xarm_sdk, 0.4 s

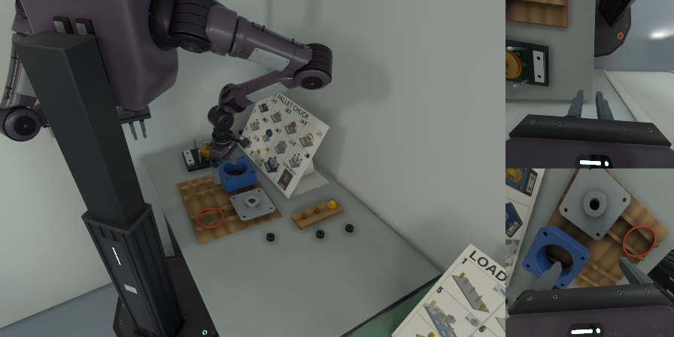R 212 -193 875, 0 0 -100, -100 8 0, 110. L 248 183 922, 0 0 -100, -71 71 0, 23. Base. Camera -604 -623 1590, 73 29 -61, 36 -93 -2
right.set_servo_cartesian([211.9, -192.7, 875.3, -179.8, 0.1, -94.5])
right.set_gripper_position(847)
left.set_servo_cartesian([247.7, 182.7, 922.0, -179.8, -0.2, -135.1])
left.set_gripper_position(178)
base.move(0.0, 0.0, 0.0)

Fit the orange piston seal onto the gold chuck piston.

right.set_servo_cartesian([113.9, -192.3, 874.2, -179.9, 0.0, -98.7])
right.set_gripper_position(850)
left.set_servo_cartesian([248.0, 182.9, 921.8, -179.9, -0.2, -135.1])
